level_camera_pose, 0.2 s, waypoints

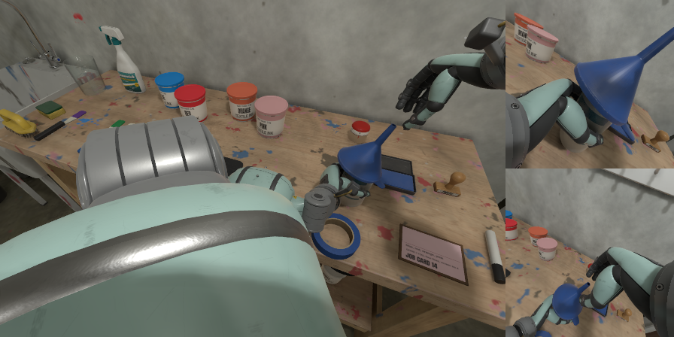R 277 239 358, -23 96 14, 24 -8 97, 39, tips 15 20 124, 21 74 125, 4 75 125, -12 74 122. L 272 476 396, 87 45 20, 22 0 -98, 65, tips 15 -6 124, 21 -86 125, 4 -87 125, -12 -87 121. Camera 544, -1 73 68, 100 1 0
R569560339477596514524492597039t500500500i500500500m500500500r500500500 L568619349587545520522500402065t500500500i500500500m500500500r500500500

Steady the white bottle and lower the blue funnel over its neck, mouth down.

R573566347469594514524493597037t500503500i500499500m500499500r500499500 L568620349587546520522499403051t499478498i500510500m500507500r500503500
